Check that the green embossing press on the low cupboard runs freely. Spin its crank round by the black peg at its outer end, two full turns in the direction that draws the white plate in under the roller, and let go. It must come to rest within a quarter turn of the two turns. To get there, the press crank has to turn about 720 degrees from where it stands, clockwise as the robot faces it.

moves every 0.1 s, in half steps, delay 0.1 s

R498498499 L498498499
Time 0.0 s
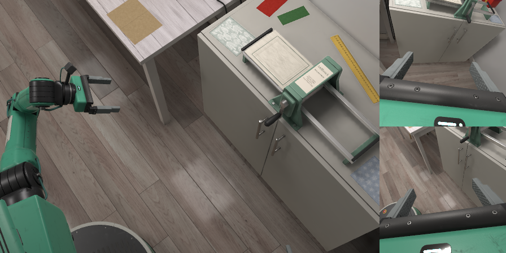C567 R523774281486554583599499517110e491810183 L415783401583552522535483408110e318828413

L513502498
L535508495498498499500
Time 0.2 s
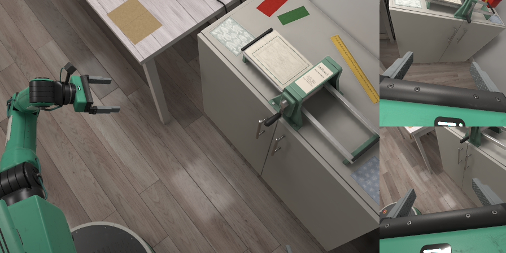C567 R523774281486554583599499517110e491810183 L415783401583552522535483408110e318828413

L561512492496496500500
L581516490494494499500
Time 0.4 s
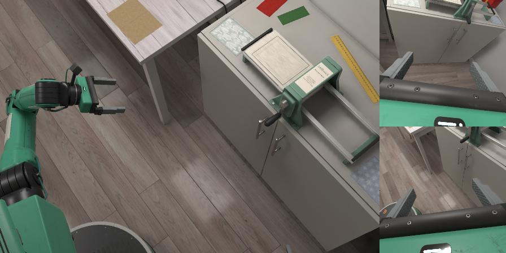C567 R523774281486554583599499517110e491810183 L420785400582552522536482409110e317826414

L575516491494496499500
L549512492497498498500e495422520
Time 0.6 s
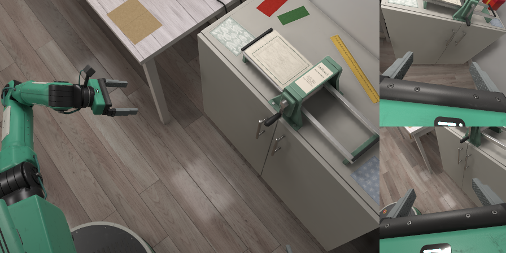C567 R523774281486554583599499517110e491810183 L430787400582553523538480410110e317816418

L534506494497498498500
L530504492e499430513
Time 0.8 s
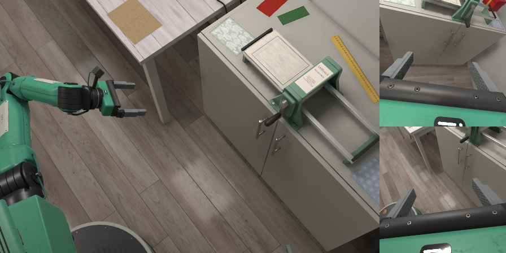C567 R523774281486554583599499517110e491810183 L435788399582553523539478411110e317808420

L529506494498498499500e507440511
L530506497498498499500e523478512
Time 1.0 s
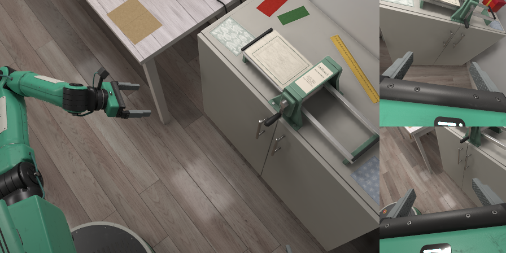C567 R523774281486554583599499517110e491810183 L438789399582553523540477411110e316800422

L541508497497498498500e567544512
L561514495496496500500e615588510
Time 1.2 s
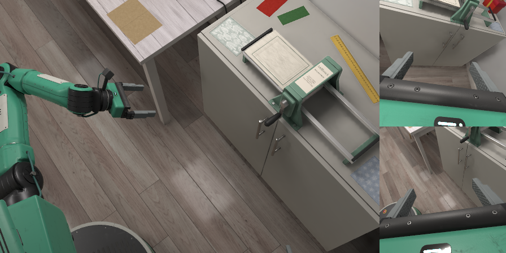C567 R523774281486554583599499517110e491810183 L442790399582553524541477412110e318796423

L578518491496494500500
R499500497 L587518487494494499500e629568495
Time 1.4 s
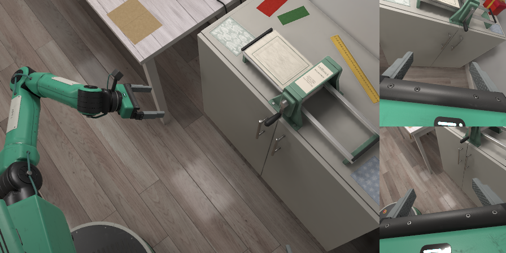C567 R523774281486554583599499517110e491810183 L449792399581553524542475413110e330805424

L592520487494494499500e615546492
L593520488494494499500
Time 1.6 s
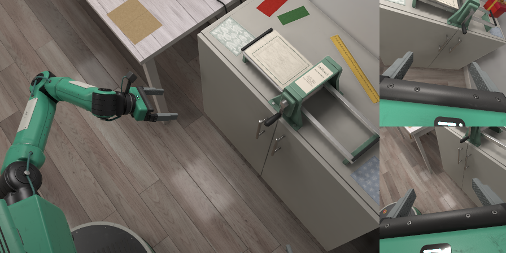C567 R523774281486554583599499517110e491810183 L460794397581554525544472415110e344813424

L592520490494494499500
L592520490492494498500
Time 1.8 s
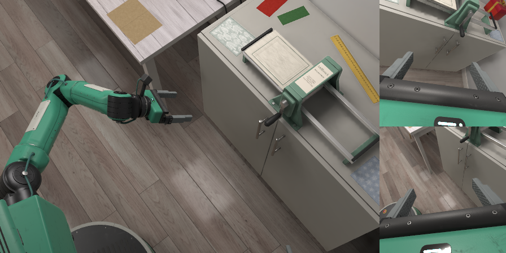C567 R523774281486554583599499517110e491810183 L470797396580554525546470417110e357817422

L594522491492492498500
L593522493494492499500
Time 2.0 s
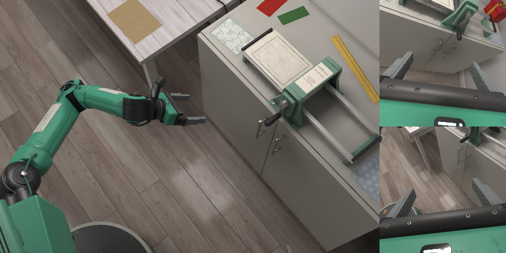C567 R523774281486554583599499517110e490810183 L481799395580554525548467419110e367821419

L591520492494494499500
L594522491492494498500
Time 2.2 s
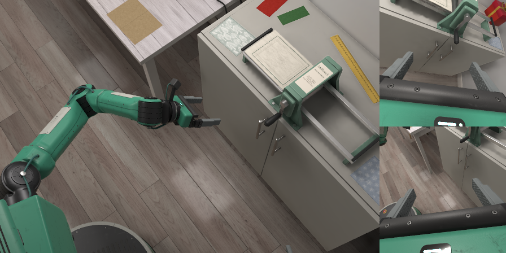C567 R523774281486554583599499517110e491810183 L492802394579555526550465421110e377823416

L593522493492492498500
L593522493492492498500
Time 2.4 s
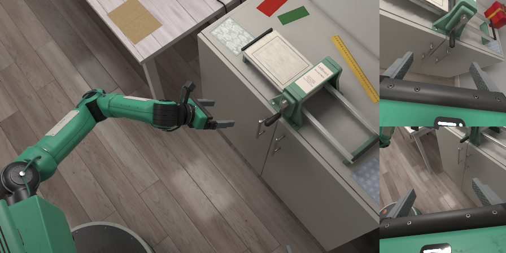C567 R523774281486554583599499517110e490810183 L503804393579556526552463423110e386825411

L589522495495494497500
L573518495495496497500
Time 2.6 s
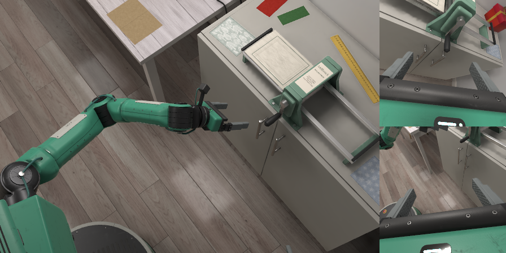C567 R523774281486554583599499517110e491810183 L513807392578556527554461426110e395825407

L555512498495496497500
L525506501
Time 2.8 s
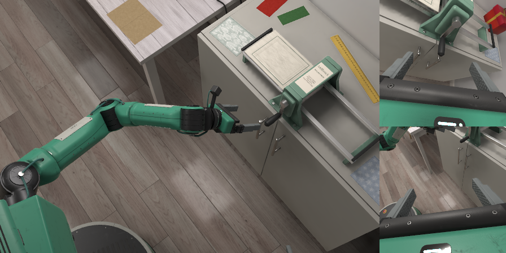C567 R523774281486554583599499517110e490810183 L521809392578556527555459427110e401825402

L506502501
hold
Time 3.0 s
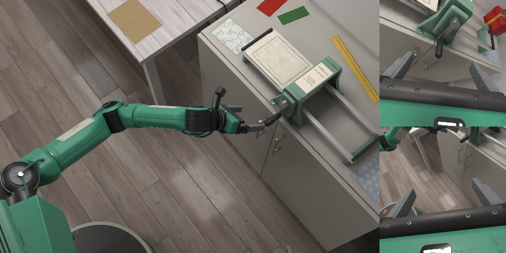C567 R523774281486554583599499517110e490810183 L524809392578556528555458428110e403825401

hold
hold
hold
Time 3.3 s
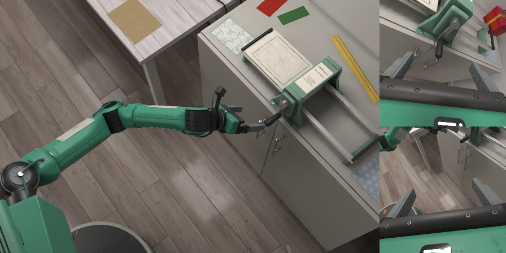C567 R523774281486554583599499517110e490810183 L524810392578555528555458428110e403825400

L495496501
hold
hold
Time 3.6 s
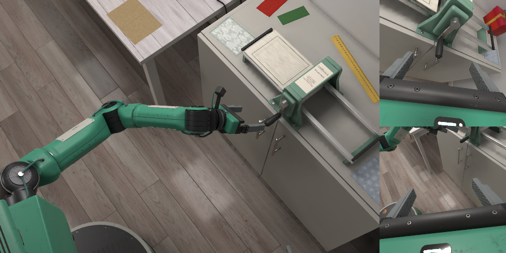C567 R523774281486554583599499517110e490810183 L523809392579555528555458428110e403825401

L499500502499500502490
L510512503
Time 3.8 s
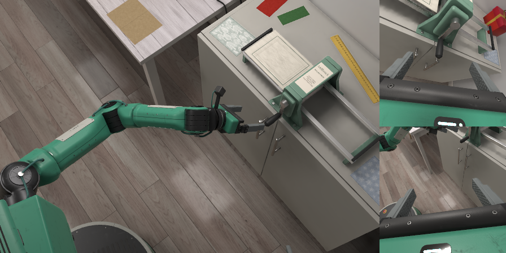C567 R523774281486554583599499517110e490810183 L523809392579555528555458428110e403825401

L524526507500498500478
L536540510
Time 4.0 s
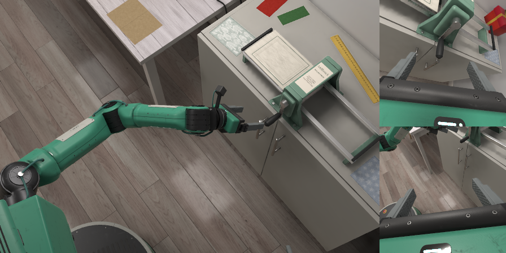C567 R523774281486554583599499517110e490810183 L524810392578556527555458428100e404825400

L544548512500498500484
L546550513
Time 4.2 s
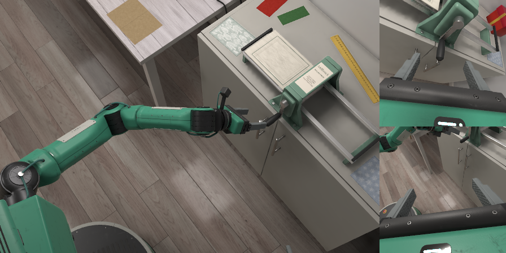C567 R523774281486554583599499517110e490810183 L528815394578556528556458428084e405826398

L546552513500498500484
L544552512
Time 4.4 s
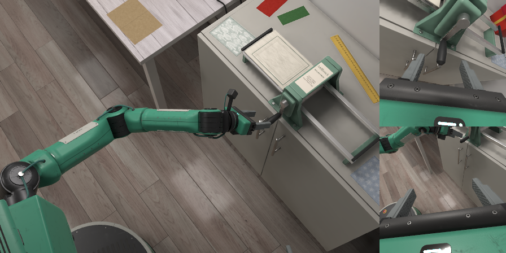C567 R523774281486554583599499517110e490810183 L535822396577557529557458429058e409828395

L545548511501500498490
L539540509
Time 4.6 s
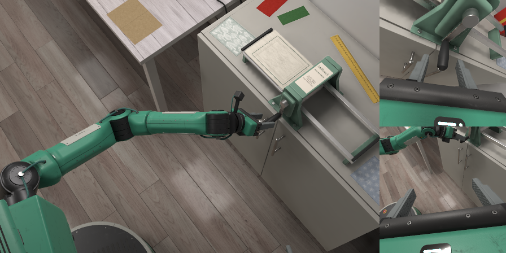C567 R523774281486554583599499517110e490810183 L539827397577557529557459429052e410828393

L531532507
L523522504500500500500e519490488
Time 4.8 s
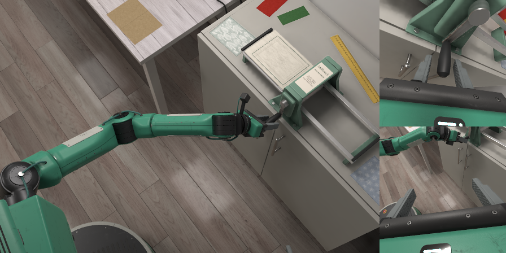C567 R523774281486554583599499517110e490810183 L545833398577556529557459429042e414828389

L512514503e513484498
L503504502
